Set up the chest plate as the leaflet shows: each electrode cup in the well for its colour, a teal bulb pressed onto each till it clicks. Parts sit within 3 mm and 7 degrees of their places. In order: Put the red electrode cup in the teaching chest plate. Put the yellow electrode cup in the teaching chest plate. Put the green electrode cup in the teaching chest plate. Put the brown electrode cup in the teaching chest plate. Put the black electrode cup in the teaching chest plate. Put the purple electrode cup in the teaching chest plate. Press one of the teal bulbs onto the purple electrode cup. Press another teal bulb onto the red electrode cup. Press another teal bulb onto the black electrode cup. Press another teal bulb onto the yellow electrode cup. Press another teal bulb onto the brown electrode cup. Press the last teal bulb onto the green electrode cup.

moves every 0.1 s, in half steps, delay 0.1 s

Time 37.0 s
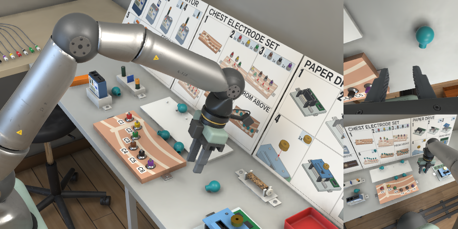C533 R512705501463592489529500404038e450610489

R560522472494512519500
R535520481497506511500
R516510491
hold
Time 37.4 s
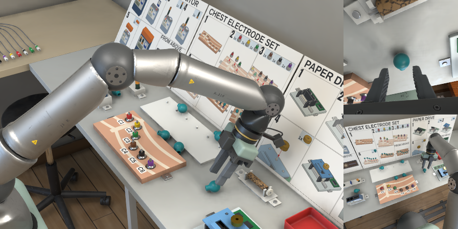C533 R523708496451586489522500402038e467626489

hold
hold
R495518498498502505500
R489534497497502511500
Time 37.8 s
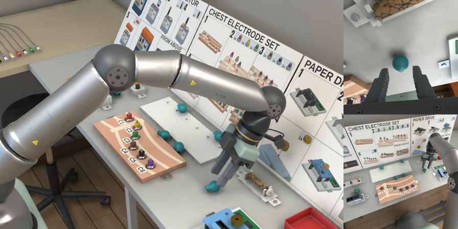C533 R523709496451586489522500402038e468627489

R490536499497502511500
R490526499498500508500
R495516498500500504500
hold
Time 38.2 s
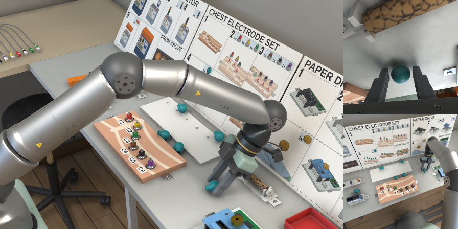C533 R521716495444582488521500402038e471632489

hold
hold
R500500500500500500484
hold
hold
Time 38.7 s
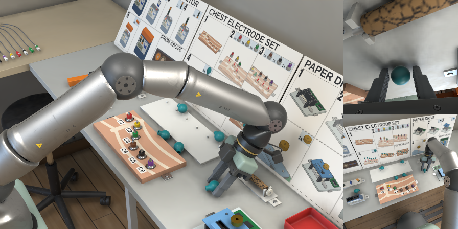C533 R521716495444582488520500402032e472632489

R500500500
R496494502499502498500
R493484504501506493500
R481476511503512480500
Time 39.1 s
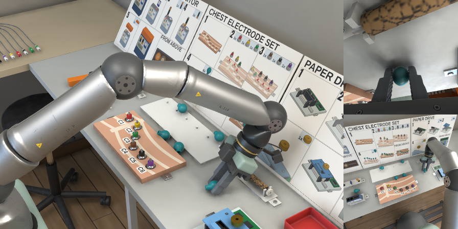C533 R521716495444582489520500402024e471631489

R467476518504522466500
R459476525504528457500
R459478525504530452500
R460482522500532450500
